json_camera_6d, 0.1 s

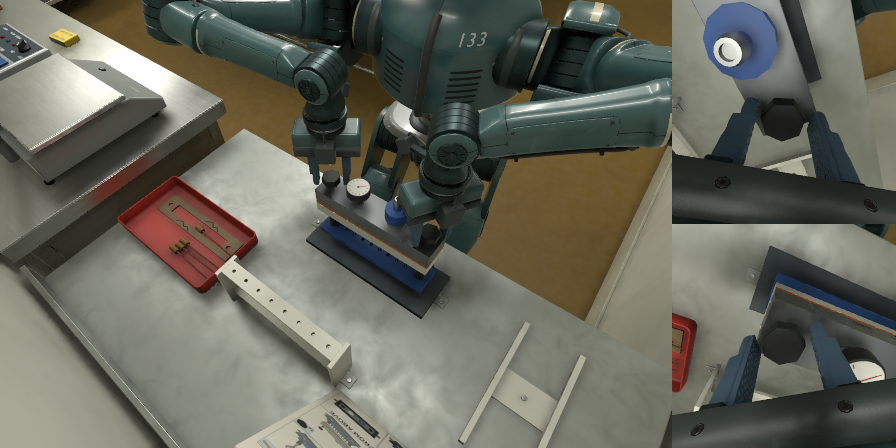R -9 -87 725, 6 58 81, 100 2 -9, 44. L 155 15 641, 6 58 81, 96 -27 13, 45. Base. Camera 730, -6 -59 -81
{"right": {"position": [-0.009, -0.087, 0.725], "rotation": [0.069, -0.812, 0.580, 0.996, 0.021, -0.089], "gripper": 0.044}, "left": {"position": [0.155, 0.015, 0.641], "rotation": [-0.291, -0.768, 0.571, 0.955, -0.268, 0.126], "gripper": 0.045}, "base": [0.000, 0.000, 0.000]}

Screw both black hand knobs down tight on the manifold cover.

{"right": {"position": [-0.008, -0.087, 0.725], "rotation": [-0.399, -0.730, 0.555, 0.915, -0.356, 0.189], "gripper": 0.004}, "left": {"position": [0.155, 0.015, 0.641], "rotation": [-0.699, -0.557, 0.448, 0.713, -0.591, 0.377], "gripper": 0.005}, "base": [0.000, 0.000, 0.000]}
